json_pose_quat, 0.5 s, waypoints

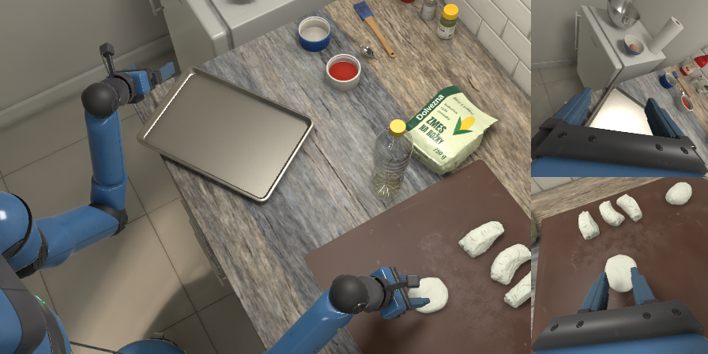R 758 -167 65, 72 -13 -69, -18 -98 0, 40. L 486 576 185, 62 52 -58, 76 -59 28, 94. Camera 338 -456 1487, 17 43 -88, 88 -47 -7
{"right": {"position": [0.758, -0.167, 0.065], "rotation": [0.035, 0.914, -0.083, 0.395], "gripper": 0.040}, "left": {"position": [0.486, 0.576, 0.185], "rotation": [0.080, -0.769, -0.445, -0.452], "gripper": 0.094}}

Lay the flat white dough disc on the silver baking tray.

{"right": {"position": [0.788, -0.173, 0.036], "rotation": [0.034, 0.914, -0.082, 0.396]}}
